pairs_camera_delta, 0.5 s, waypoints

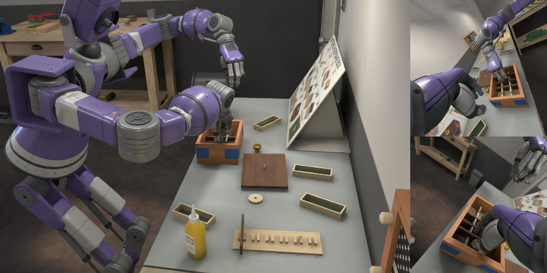R 42 17 1243, 0 90 44, 20 -43 88, 14, tips 15 33 125, 23 61 125, 7 61 126, -10 40 65. L 91 -184 1350, 11 95 31, -28 -27 92, 22, tips 15 -29 124, 24 -65 125, 6 -66 125, -10 -40 66. Base. Camera 1507, -6 -89 -46

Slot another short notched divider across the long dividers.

R: position x=-1 y=-16 z=-5 rotation rx=+1.7 ry=+11.7 rz=+2.3 grip=+6 thumb thumb_x=+0 thumb_y=-5 thumb_z=+0 index index_x=+0 index_y=+4 index_z=+0 middle middle_x=+0 middle_y=+4 middle_z=+0 ring ring_x=+0 ring_y=+0 ring_z=+0 | L: grip=+1 thumb thumb_x=+0 thumb_y=+0 thumb_z=+0 index index_x=+0 index_y=-1 index_z=+0 middle middle_x=+0 middle_y=+0 middle_z=+1 ring ring_x=+0 ring_y=-1 ring_z=-1 | base forward=+0 left=+0 turn_left=+0.0
